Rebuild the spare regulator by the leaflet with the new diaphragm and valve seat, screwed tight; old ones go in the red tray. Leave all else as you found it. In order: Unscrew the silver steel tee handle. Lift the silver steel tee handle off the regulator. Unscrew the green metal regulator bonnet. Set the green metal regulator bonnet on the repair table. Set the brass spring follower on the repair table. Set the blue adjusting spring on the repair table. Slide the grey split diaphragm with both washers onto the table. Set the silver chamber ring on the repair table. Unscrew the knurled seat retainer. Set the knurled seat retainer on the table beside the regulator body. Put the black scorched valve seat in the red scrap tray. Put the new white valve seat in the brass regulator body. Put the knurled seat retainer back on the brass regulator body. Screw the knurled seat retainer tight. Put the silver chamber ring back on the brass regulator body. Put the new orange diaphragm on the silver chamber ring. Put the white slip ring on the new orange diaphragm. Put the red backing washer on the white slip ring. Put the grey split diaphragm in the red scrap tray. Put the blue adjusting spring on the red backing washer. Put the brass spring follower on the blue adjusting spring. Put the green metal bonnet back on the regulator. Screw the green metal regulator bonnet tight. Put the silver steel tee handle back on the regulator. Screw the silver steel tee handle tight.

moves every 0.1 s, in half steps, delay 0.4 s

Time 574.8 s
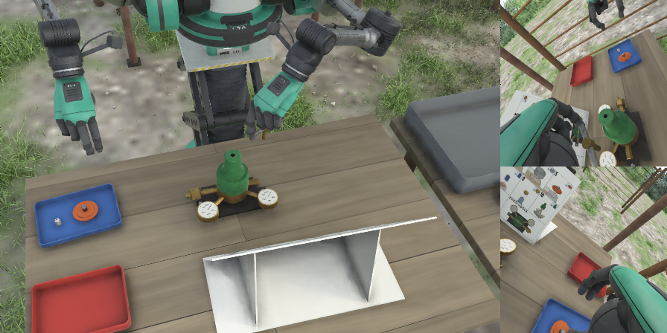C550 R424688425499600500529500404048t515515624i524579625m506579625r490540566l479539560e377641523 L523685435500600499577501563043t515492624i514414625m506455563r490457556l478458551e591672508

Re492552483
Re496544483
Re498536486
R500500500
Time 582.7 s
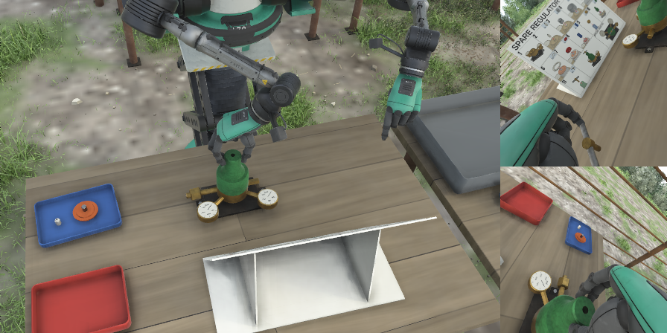C550 R499707429500600500400500497031t515522624i524568625m505568625r490540559l479540554e454639471 L597711464500600500531500595043t515492624i516414626m506455563r490457556l478458551e621677568

R498498502500472500500
R500498502500470500500t498535487r500501499l500501499
R500500500500468500500
R500500498500464500500t492535487m500486494r500502499
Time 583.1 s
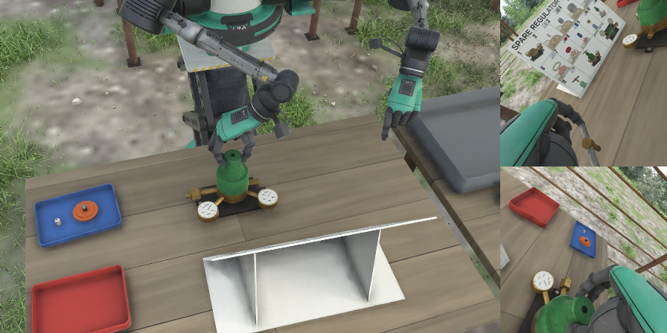C550 R499707429500600500401500485030t519522624i524568625m505567625r490541557l478541552e452637472 L597711464500600500531500595043t515492624i516414626m506455563r490457556l478458551e621677568

R500498498500462500500
R500500498500458500500t490535487e477482509
R500500500500454500500
R502498500500466502500t490535487
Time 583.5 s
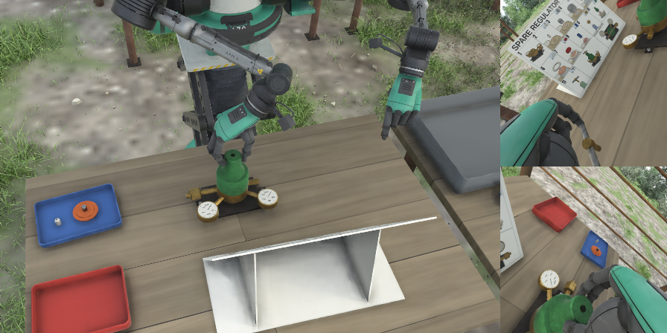C550 R499707430500600500407500464030t524523624i524569625m506566625r490542556l478542551e448635472 L597710464500600500531500595043t516493625i515415625m506455563r490457556l478458551e621677568

R500500502
R497500504500496500500t498533488i497482495
hold
Rt503533488m499481493 Lt500486499
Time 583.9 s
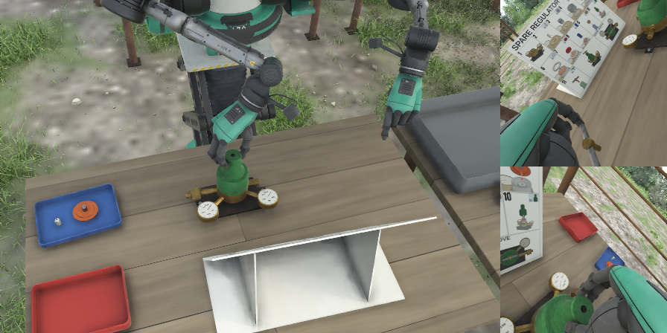C550 R499707429500600500422500438031t517523624i525569625m506568625r490543556l478542551e443632474 L597711464500600500531500595043t516492625i515415625m506455563r490457556l478458551e621677568

R495500505500484500500
R495500505502462500500
R495500505502434500500
R495500505502410500500e415498512
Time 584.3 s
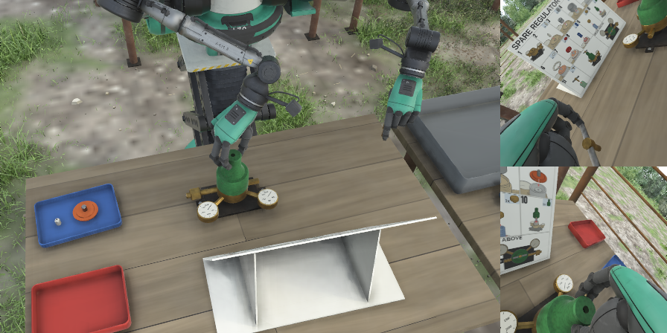C550 R499707429500600499424499435030t511523624i525568625m506569625r490543556l478542550e443632474 L598711464500600500531500595043t516492625i515415625m506455563r490457556l478458551e621677568

R495500505502396500500t503533488m500482493
R495500505502392500500e394520519
R495500505502392498500e395546515 Lt499487499
R495500505502392498500
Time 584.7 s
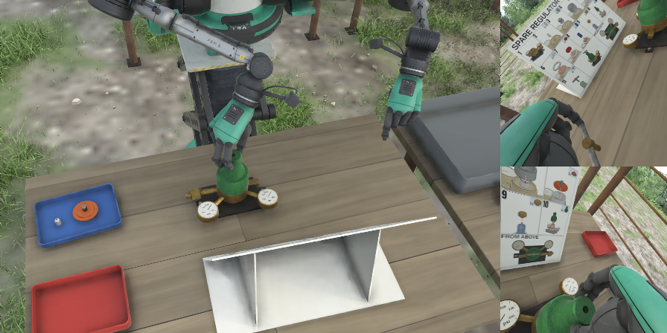C550 R499707429500600499453499412030t512523624i525568625m506569625r490543556l478542550e431632475 L597711464500600500531500595043t516492625i515414625m506455563r490457556l478458551e621677568

R495500505502398498500
R495500505500408500500t504533488i496481494
R495500503500414500500
R495498503502414498500e480570487
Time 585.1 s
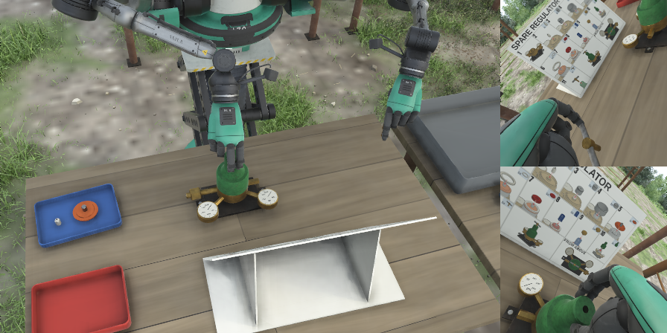C550 R499707429499600500530500405030t513524624i525569625m506570625r490543556l478542550e410640478 L597711464500600500531500595043t515492624i515414625m506455563r490457556l478458551e621677568

R495498503504414499500e493582477 Le500496500
R496498501504408501500
R496498501502402500500t505533488
R495498503502398500500
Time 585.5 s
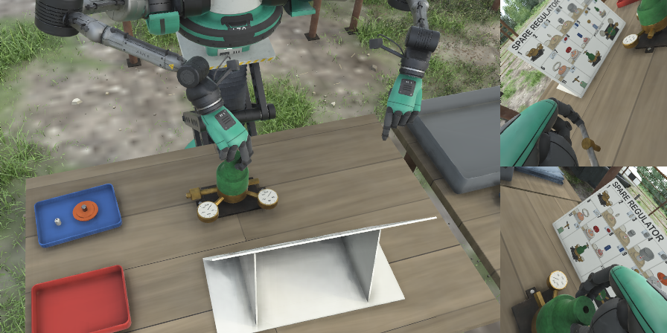C550 R499707429499600498584500445031t513523624i524569625m506570625r490543556l478542550e403651478 L597711464500600500531500595043t515492624i515414625m506455563r490457556l478458551e621677568

R496498501502394500500
R496498501504392501500
R496498501502392502500e606502467 Lt502487500
R497498504502420502500
